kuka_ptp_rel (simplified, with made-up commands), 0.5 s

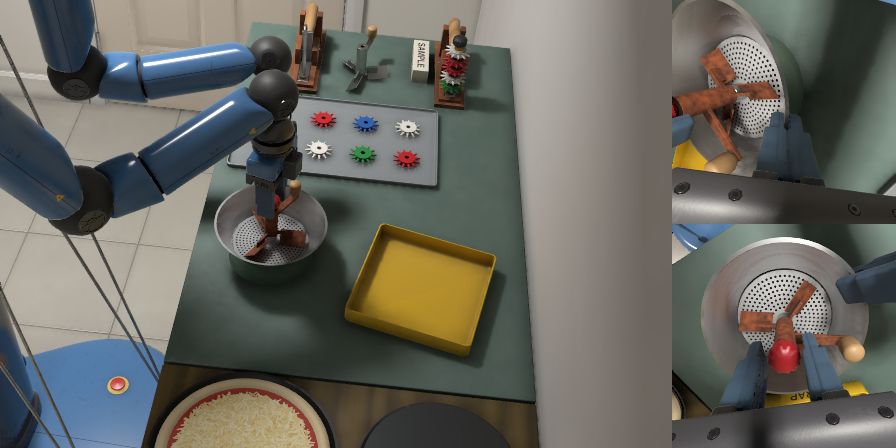R joints -42 21 87 0 -108 55, 436 101 131, 0 -1 -100, 23 97 -1, 36. L joints 15 -5 104 31 -100 2, 418 191 77, 11 -50 -86, -18 84 -51, 4. Torso joints 804. Base. Camera 622 -952 1217, -5 69 -73, 99 14 6

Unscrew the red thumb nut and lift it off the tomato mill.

R: PTP_REL {A1 -0.03, A2 -0.09, A3 0.11, A4 -0.04, A5 0.04, A6 58.59}
L: GRIP(0.4)
